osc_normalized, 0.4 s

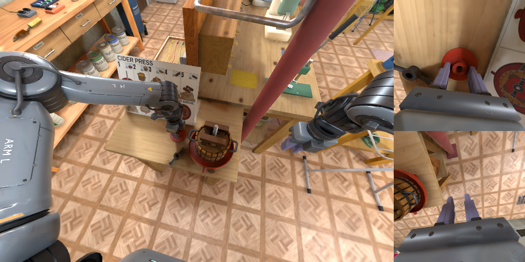R 458 -268 204, 0 0 -100, -1 -100 0, 26. L 498 185 32, -1 0 -100, 100 -6 -1, 44. Base. Camera 222 15 645, 45 11 -89, 24 -97 0

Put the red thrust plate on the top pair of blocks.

[0.000, 0.000, 0.000, 0.000, 0.000, 0.000, 0.44, -0.001, 0.000, -0.053, 0.000, 0.000, 0.000, 0.92, 0.000, 0.000, 0.000]
